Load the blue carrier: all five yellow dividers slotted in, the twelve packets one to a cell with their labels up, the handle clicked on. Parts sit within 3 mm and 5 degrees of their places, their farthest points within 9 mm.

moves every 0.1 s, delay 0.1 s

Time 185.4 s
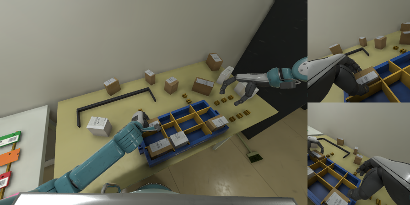C552 R583601331467593482453500588055t515512624i521582626m504582625e629566250 L497633320542589518538500408047t515485625i521423626m504423626e428612248 E501552

L500473500i500499500
L501470500t500499500
L500475500
L500482501e502498510
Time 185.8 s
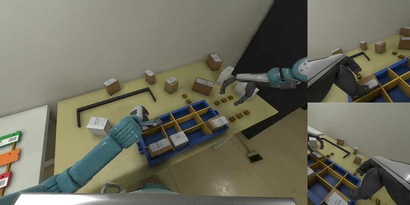C552 R583601331467593482453500588055t515512624i521582626m504582625e628566250 L497622320542589518538500408047t515484624i521422626m504422626e431612251 E501552

L500490500
L500497500
hold
hold
B502497498
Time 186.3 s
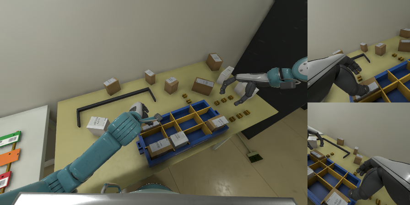C552 R583601331467593482453500588055t515512624i521582626m504582625e628566250 L497619320542589518538500408047t515484625i521422626m504422626e431611253 E501552

B507488492
B514475483
B520463474
B525455468
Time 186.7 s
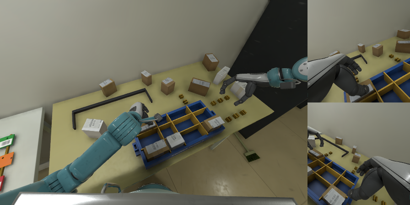C552 R583600331467593483453500588055t515512624i521582626m504582625e632566250 L497619320543589518538500408047t515484625i521422626m504422626e434611256 E501552

B527450465
B528449464
B526452466
B523459471
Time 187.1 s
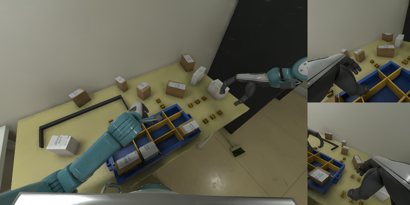C552 R583601331467593482453500588055t515512624i521582626m504582625e631566250 L497619320542589518538500408047t515484625i521422626m504422626e434611255 E501552

B518468477
B511480485
B504492494
hold
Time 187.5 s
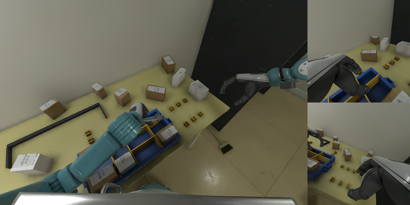C552 R582601331466593482453500588055t515512624i521582626m504582625e628566250 L497620320542589518538500408047t515484625i521422626m504422626e430611253 E501552

hold
hold
hold
hold
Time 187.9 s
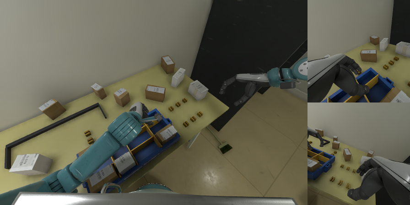C552 R583601331467593482453500588055t515512624i521582626m504582625e628566250 L497619320542589518538500408047t515484625i521422626m504422626e431611253 E501552

hold
L502501515499505503500t500502500i500498500m500498500
L506502532497511507500t500508500i500492500m500492500e502488533
L508503544497514510500t500512500i500488500m500488500e498478549
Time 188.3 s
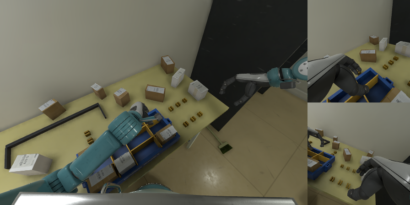C552 R583601331467593482453500588055t515512624i521582626m504582625e629566251 L498620324540590515533501406049t515485625i521421626m504421626e432609260 E501552

L508503549497516511500e499473552
L507504551497517512500e506472546
L508503551498518512500e512472540
L509503551500518512500e516470537
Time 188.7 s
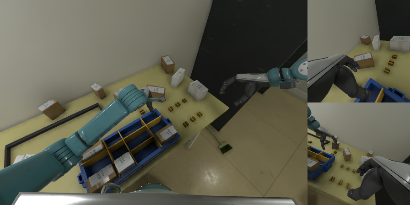C552 R583601331467593482453500588055t515512624i521582626m504582625e629566250 L501622344526597502510500401071t515496625i521410626m504410626e434597280 E501552

L510504551500517512500
L509504550501517511500
L509504547502517511500
L508504539502514509500
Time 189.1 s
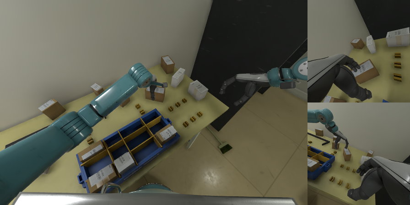C552 R583601331467593482453500588055t515512624i521582626m504582625e628566250 L504624366509600498484499401071t515496625i521410626m504410626e445583293 E501552

L506504529502510507500e523472515
L503505516502506504500e511483509
L500506506e502494503
L500506500501500500500
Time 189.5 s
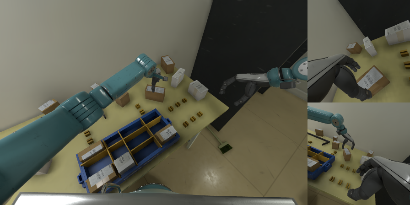C552 R582601331467593482453500588055t515512624i521582626m504582625e628566250 L506625376500600499471499404071t515496625i521410626m504410626e452574298 E501552

L500503500
L501502500
hold
hold
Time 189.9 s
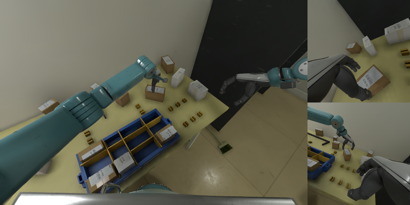C552 R583601331467593482453500588055t515512624i521582626m504582625e629566250 L506627376500600500472500404071t515496625i521410626m504410626e452575297 E501552

hold
hold
L499509501t500498500i500501500m500503500
L499517502t500496500i500503500m500505500e503497501
L499519501500501500500e504496501
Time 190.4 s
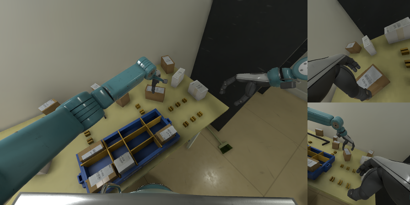C552 R583601331467593482453500588055t515512624i521582626m504582625e629566250 L506630376500600500472500404068t515495625i521411626m504412626e453574298 E501552

L499514501t500496500i500504500m500505500e503497500
L500510500t500496500i500504500m500505500e503499500
L500505501i500504500m500505500e501499501
Lt500496500i500504500m500505500
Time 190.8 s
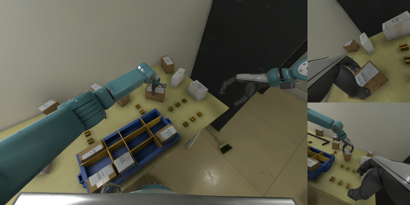C552 R583601331467593482453500588055t515512624i521582626m504582625e628566250 L506635377500600500471500404058t515490625i521416626m504418626e454574298 E501552

Lt500496500i500504500m500506500
Lt500496500i500504500m500506500
Lt500496500i500505500m500506500
Lt500496500i500505500m500500499
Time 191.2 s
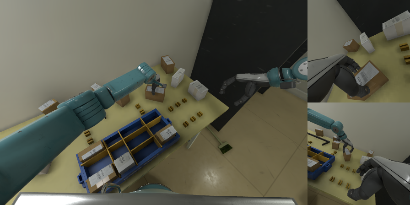C552 R583601331467593482453500588055t515512624i521582626m504582625e628566250 L506635377500600500471500404049t515487625i521421626m504424626e454574298 E501552

Lt500501500i500505500
Li500506500
L500499500t500498500i500502500m500501500
L500489499t500492499i500503499m500503500
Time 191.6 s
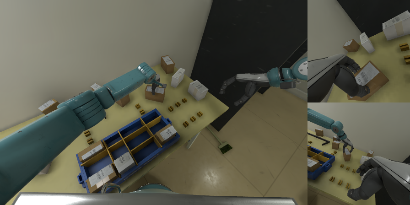C552 R583601331467593482453500588055t515512624i521582626m504582625e628566250 L506635377500600500471500404048t515487625i521426626m504423625e454574298 E501552

L500477498500501500500t500488499i500504499m500504500e485491507
L499465492500506500500t500488498i500506498m500504499e473488508
L498459483500513500500t501488499i500508499m500505499
L496466473500520501500
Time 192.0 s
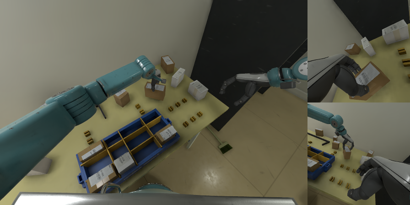C552 R583601331467593482453500588055t515512624i521582626m504582625e628566250 L506622373500600501462501407044t515484624i521425625m504425625e443570300 E501552

L495478466500525501500
L495488463500527501500
L495492463500528501500
L496494464500528500500
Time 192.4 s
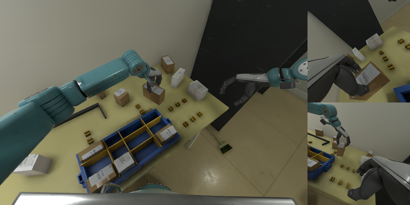C552 R583601331467593482453500588055t515512624i521582626m504582625e628566250 L503615358498600502430500428044t516485625i521426626m504425625e428571299 E501552

L496495464500527500500
L496495464500527501500
L495495464500528501500
L495495464500528500500
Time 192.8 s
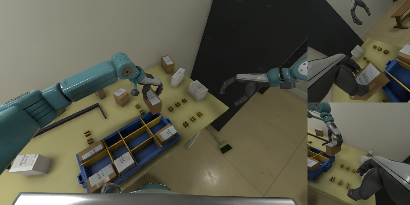C552 R583601331467593482453500588055t515512624i521582626m504582625e628566250 L501613343498600504408500462044t516485625i522426626m504425625e418572296 E501552

L496495463500528500500
L496495463500528500500
L496495464500527500500
L495494464500527500500
